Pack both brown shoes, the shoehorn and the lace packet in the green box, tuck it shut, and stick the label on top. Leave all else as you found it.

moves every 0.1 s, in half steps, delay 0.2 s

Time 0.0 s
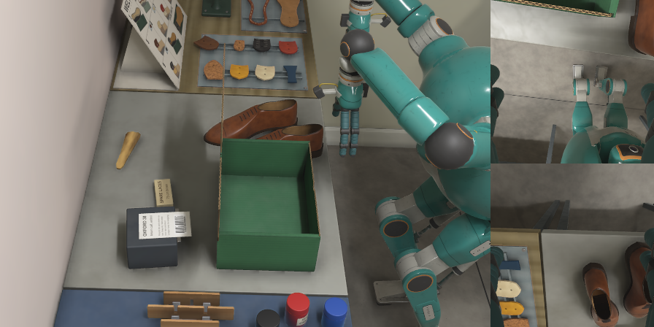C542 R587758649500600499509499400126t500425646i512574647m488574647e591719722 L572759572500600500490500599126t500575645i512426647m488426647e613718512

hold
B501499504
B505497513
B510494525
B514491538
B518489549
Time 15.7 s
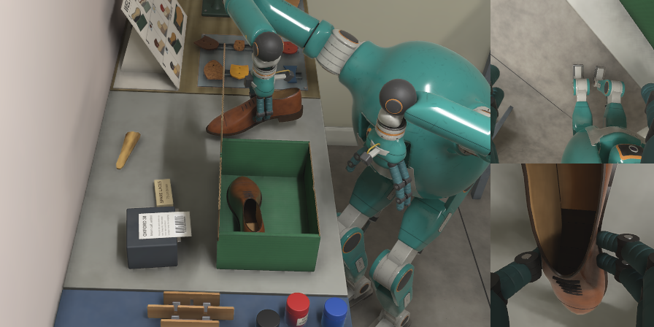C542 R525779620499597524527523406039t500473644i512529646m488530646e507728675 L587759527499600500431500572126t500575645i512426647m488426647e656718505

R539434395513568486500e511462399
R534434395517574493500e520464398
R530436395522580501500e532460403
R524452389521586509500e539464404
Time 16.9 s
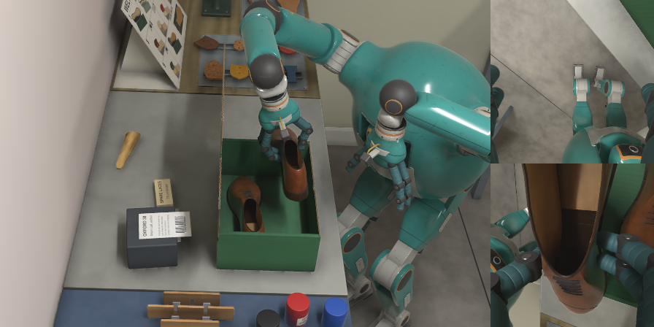C542 R540758549528596506405529487039t500474644i512529646m488530646e524716619 L587759526500600500431500572126t500575645i512426647m488426647e656718505

hold
Rt500521492i500479493
hold
R498502501
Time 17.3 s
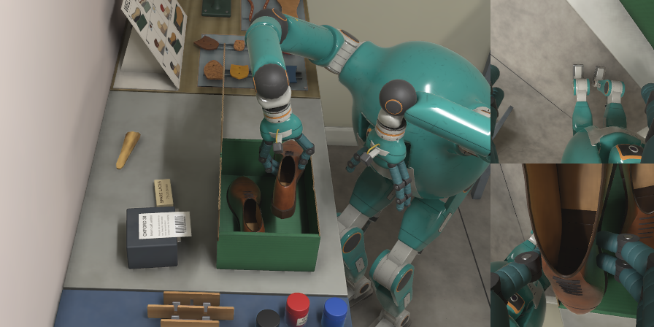C542 R540760541525597500403525506039t500474644i512529646m488530646e527717614 L587759526499600500431500572126t500575645i512426647m488426647e656718505

R500526500506498499500
R500556500513496499500
R500592500
R500614500e472540500
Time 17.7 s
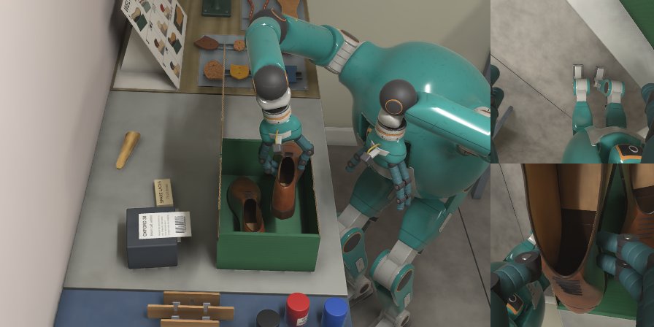C542 R540764541525597503403525506039t500473644i512528646m488530646e526721612 L587759527499600500431500572126t500575645i512426647m488426647e656718505

R499606503e475536501
R502584503e483528498
R503556501e489522497
R500532500e495512496
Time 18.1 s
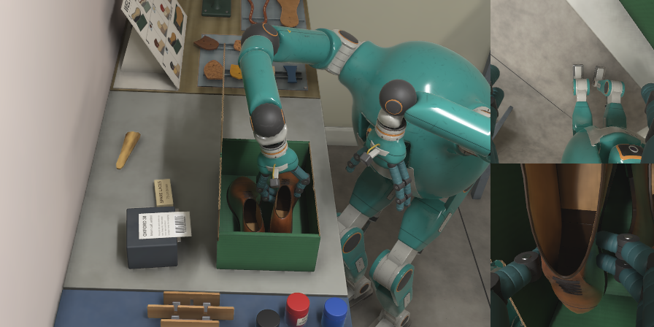C542 R539784541525597506403524506039t500473644i512528646m488530646e522727612 L587759526499600500431500572126t500575645i512426647m488426647e656718505

R498516501502500499500
hold
R500500500
hold
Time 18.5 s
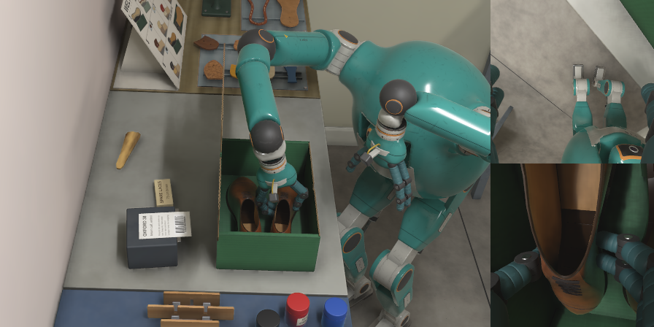C542 R540793541525597506403524506039t500473644i512528646m488529646e520730611 L587759526499600500431500572126t500575645i512426647m488426647e656718505

R500502500t500517495i500484496m500485496
Rt500506499i500495499m500495499
R500500500t500499500i500501500m500501500
Rt500498500i500502500m500502500
Rt500497500i500503500m500503500
Rt500497500i500504500m500504500
R500494500t500491500i500508500m500508500
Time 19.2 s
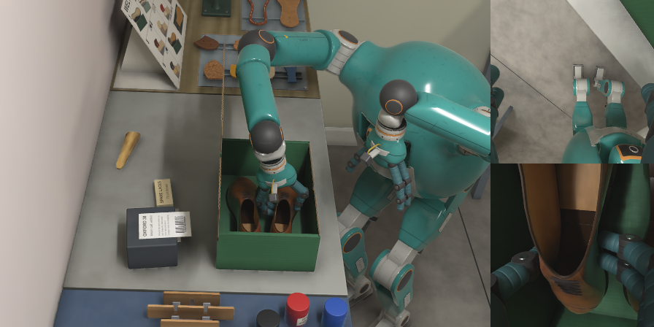C542 R540793541525597506403525506045t500470645i512531646m488532646e520730611 L587759526499600500431500572126t500575645i512426647m488426647e656718505

R498468501t500491500i500509500
R496434498t500494500i500509500m500503500
R488402491i500503500
R480386489498500501500i500499500e533462493
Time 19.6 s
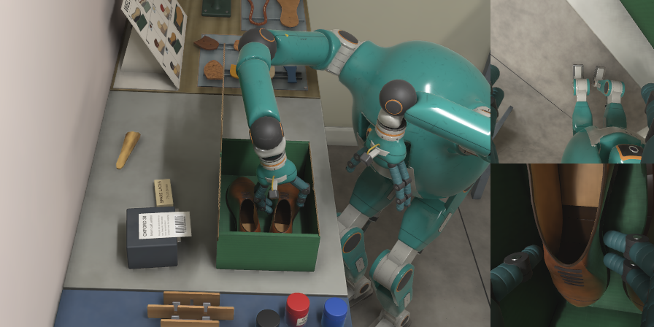C542 R539786541525597506403525506061t500461645i512539646m488539646e521728612 L587759526499600500431500572126t500575645i512426647m488426647e656718505

R479404516495500503500
R482430549494500506500
R488464579491502508500
R497490594487504510500e447480616
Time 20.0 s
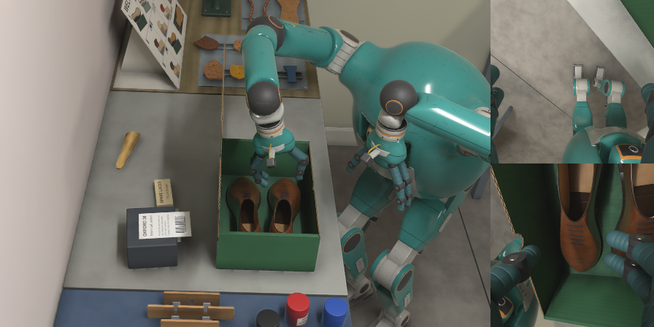C542 R535765545523597503403523505060t500461645i512539646m488538647e523719617 L587759526499600500431499572126t500575645i512426647m488426647e656718505

R499494595488504511500e453492615
R499484579490504510500e467500591
R499484554492502507500e478506559
R500494523
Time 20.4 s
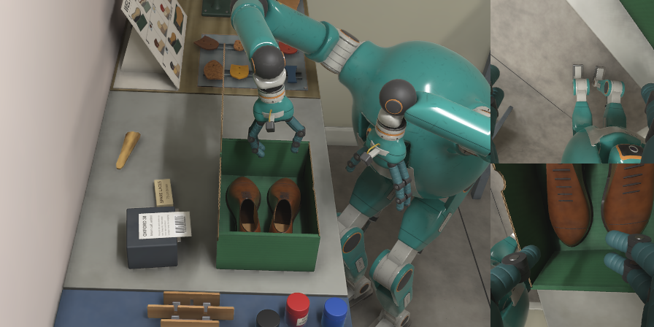C542 R534762564515599493401515507060t500461645i512538646m488538647e513716640 L587759527499600500431499572126t500575645i512426647m488426647e656718505

hold
hold
hold
Rt500498501i500501501m500501501
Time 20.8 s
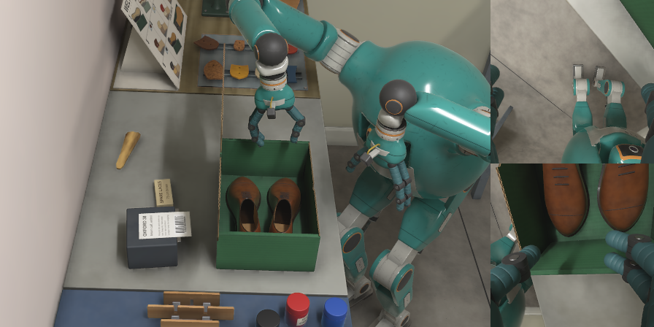C542 R534762567514599492401514506060t500461645i512538646m488538647e512717644 L587759526499600500431499572126t500575645i512426647m488426647e656718505

Rt500489503i500510502m500510502
Rt500479503i500518502m500518502
Rt500470501i500530500m500530500
Rt500474498i500528498m500528498
Ri500519498
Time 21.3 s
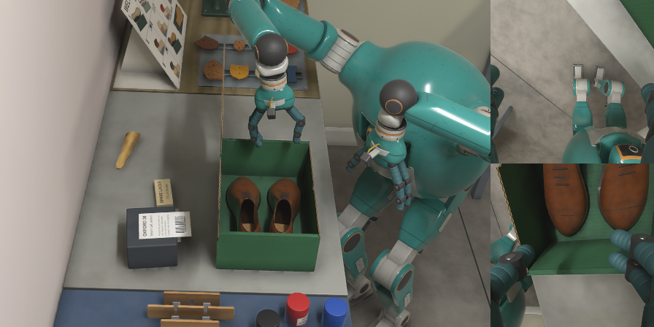C542 R534762567514599492401514506086t500447648i512550649m488550649e512717643 L587759526499600500431500572126t500575645i512426647m488426647e656718505

Rt500492498
hold
hold
R498504517497504502500t500509500i500491500m500492500
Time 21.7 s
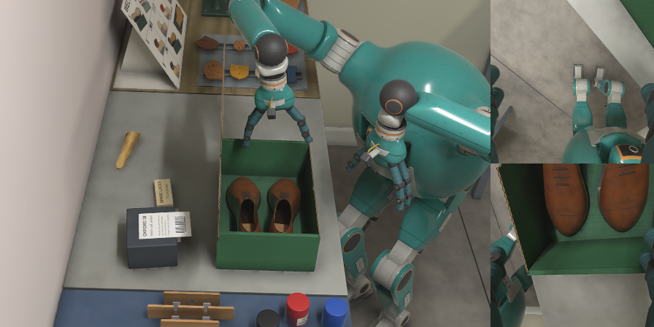C542 R534762567514599492401514506126t500426646i512574647m488574647e512717643 L587759526499600500431500572126t500575645i512426647m488426647e656718505

R496508537493508504500t500512500i500488500m500488500
R494512561488512507500m500489500e479520576
R491518577483516510500t500509499i500490499m500490499e478530603
R485524587480518509500t500507499i500490499m500489499
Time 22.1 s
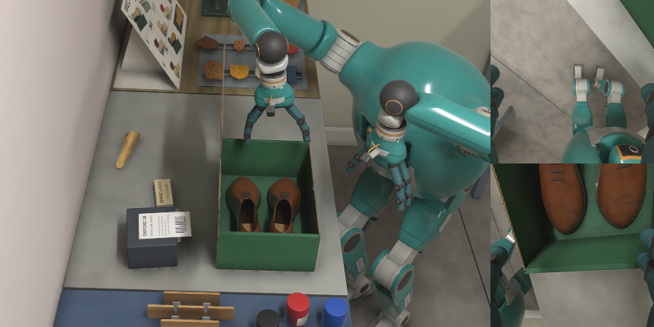C542 R534763570512599489401513509118t500432646i512566647m488567647e511718649 L587759526499600500431499572126t500575645i512426647m488426647e656718505

R485524590480516509500t500506500i500489500m500489500
R480526590479514508500t500506500i500488500m500488500
R474526587480512505500t500507500i500487497m500487496
R466526584480510505500t500508500i500488494m500488493
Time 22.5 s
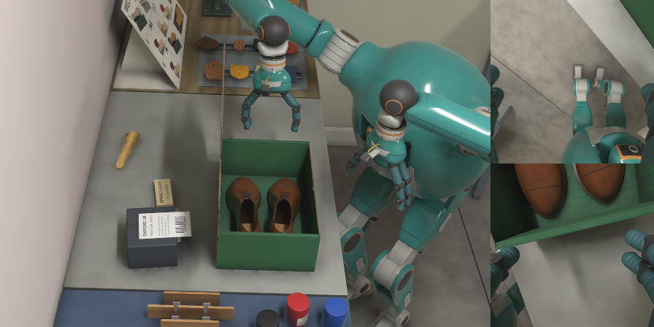C542 R530768591501596472402507521094t500442646i512553647m488552646e509727681 L587759527499600500431499572126t500575645i512426647m488426647e656718505

R458530580479508503500t500508500i500487488m500487487
R445530569480504502500t500508498i500489486m500489487
R431530556484498500500t500509495i500496493m500496493
R420528534487492498500t500509492i500497495m500497496
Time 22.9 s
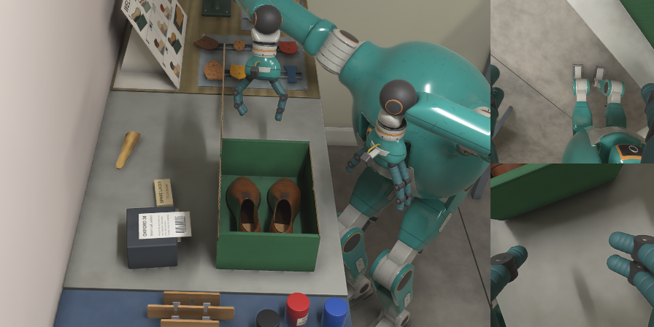C542 R521774608496590456404509526068t500451646i512536638m488536637e519741709 L587759527499600500431499572126t500575645i512426647m488426647e656718505

R411524514490488499500t500510488e511518515
R408522500496486500500t500511490i500499499m500499499
R407520496500488500500t500511498i500495498m500495498
R408518493505490501500t500499500i500500499m500500499
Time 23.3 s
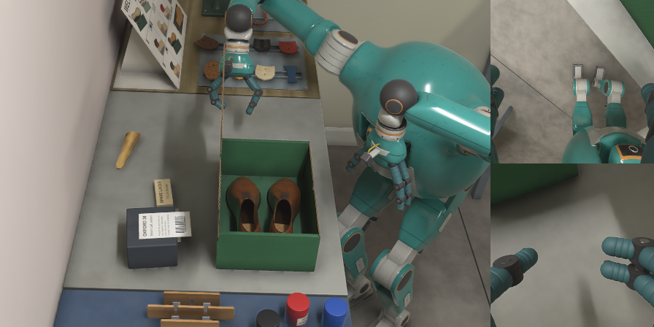C542 R503780614500585448403512519051t500463636i512531631m488531631e523745714 L587759527499600500431499572126t500575645i512426647m488426647e656718505

R409514490510492501500t500499497
R410512487514496501500t500500498i500498499m500499499
R409512483518498503500t500507498i500494498m500494498
R410510480524500505500t500500498i500501500m500501500
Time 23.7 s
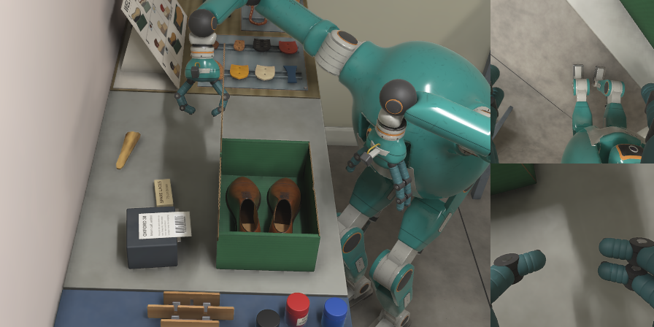C542 R483783613504588452401511512046t500467632i512530630m488530630e515741704 L587759527499600500431500572126t500575645i512426647m488426647e656718505

R411508477525502504500m500502501e459476406
R412508475526502506500
R411506473529504506500i500502501
R413512476529504506500
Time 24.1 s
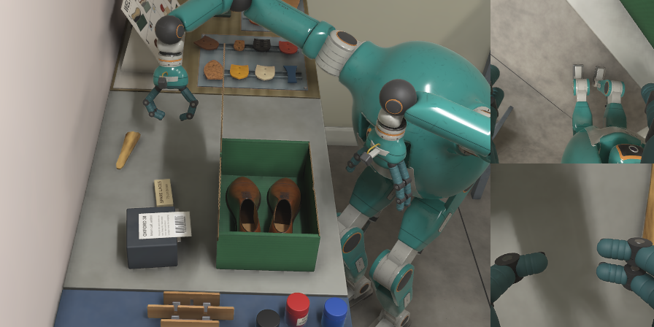C542 R463786608502595468401507514044t500469630i512530630m488530630e506736683 L587759527499600500431500572126t500575645i512426647m488426647e656718505

R418512478526504506500
R437516483521504504500
R458518487514502504500
R478510494506500503500
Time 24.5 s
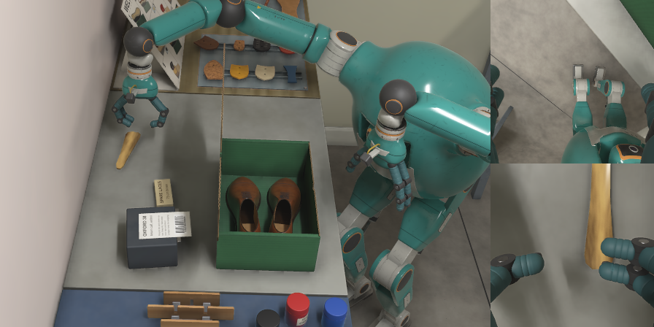C542 R445788604499599488401501517046t500468629i512531631m488530630e501738657 L587759526499600500431500572126t500575645i512426647m488426647e656718505

R495502499504500502500
R500500500
hold
R499504498
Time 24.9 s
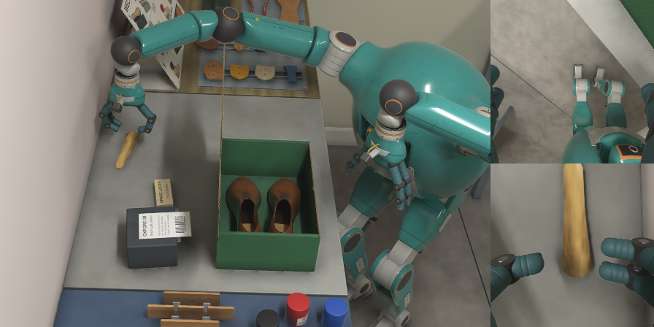C542 R441790603497600493401499517046t500468629i512531631m488530630e501739652 L587759527499600500431500572126t500575645i512426647m488426647e656718505

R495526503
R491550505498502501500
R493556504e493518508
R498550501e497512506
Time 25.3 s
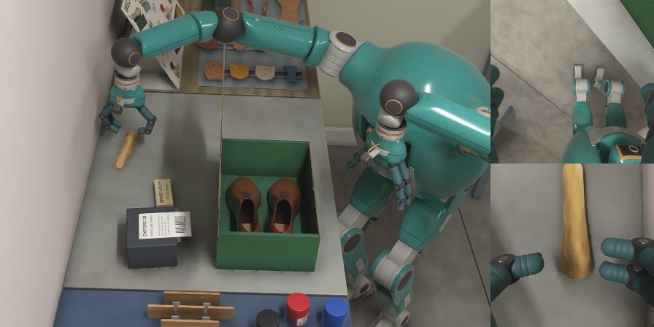C542 R440793603497600493401498517046t500468629i512531631m488530630e501740653 L587759526499600500431499572126t500575645i512426647m488426647e656718505

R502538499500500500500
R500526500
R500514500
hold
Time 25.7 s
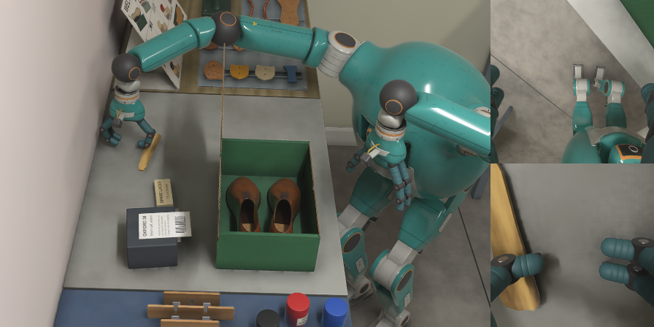C542 R440804603497600492402498518046t500468629i512531631m488530630e500744654 L587759526499600500431499572126t500575645i512426647m488426647e656719505

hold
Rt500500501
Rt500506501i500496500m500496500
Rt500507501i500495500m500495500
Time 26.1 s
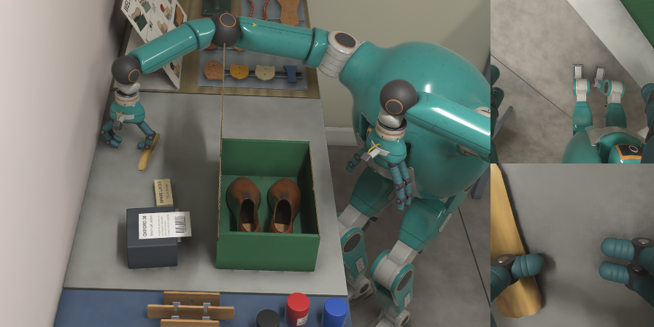C542 R440805603497600492402499518046t500468629i512531631m488530630e500744654 L587759526499600500431499572126t500575645i512426647m488426647e656719505

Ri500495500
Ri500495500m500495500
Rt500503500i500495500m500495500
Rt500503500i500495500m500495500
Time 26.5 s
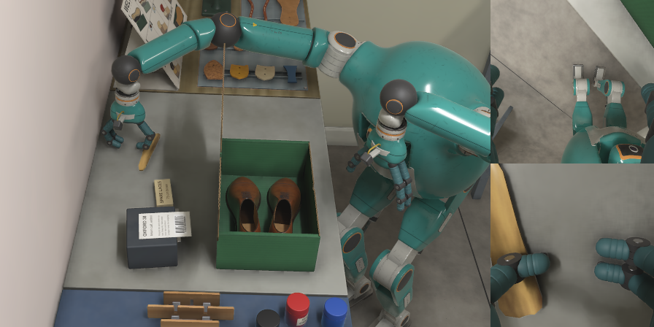C542 R440804603498600492402499518035t500473630i512526631m488526630e500744654 L587759526499600500431499572126t500575645i512426647m488426647e656719505

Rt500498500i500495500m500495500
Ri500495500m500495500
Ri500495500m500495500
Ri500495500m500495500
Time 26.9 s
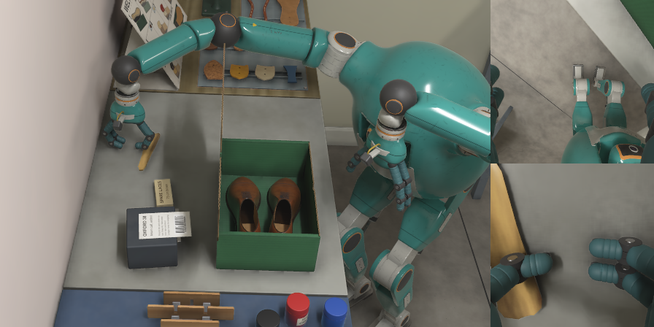C542 R440805603498600492402499518030t500474629i512521631m488520630e500744654 L587759527499600500431499572126t500575645i512426647m488426647e656719505

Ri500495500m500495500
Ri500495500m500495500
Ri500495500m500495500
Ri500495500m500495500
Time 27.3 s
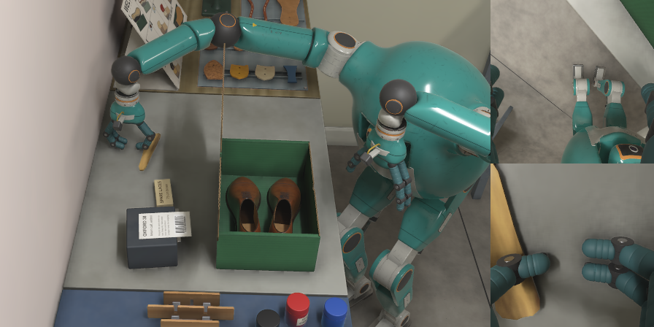C542 R440805603497600492402499518025t500473629i512515631m488514630e500744654 L587759527499600500431499572126t500575645i512426647m488426647e656719505

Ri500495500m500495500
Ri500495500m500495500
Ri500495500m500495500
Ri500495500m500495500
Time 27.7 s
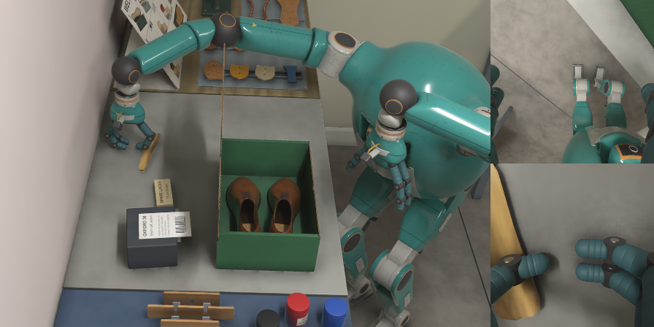C542 R440805603497600492402499518020t500472629i512510631m488509630e500744654 L587759527499600500431500572126t500575645i512426647m488426647e656719505

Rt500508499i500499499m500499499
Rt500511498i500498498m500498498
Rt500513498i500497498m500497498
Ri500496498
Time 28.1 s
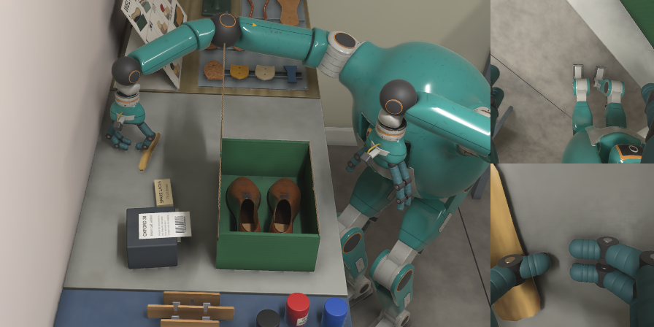C542 R440805603497600492402499518011t500478629i512506630m488505630e500744654 L587759526499600500431500572126t500575645i512426647m488426647e656719505

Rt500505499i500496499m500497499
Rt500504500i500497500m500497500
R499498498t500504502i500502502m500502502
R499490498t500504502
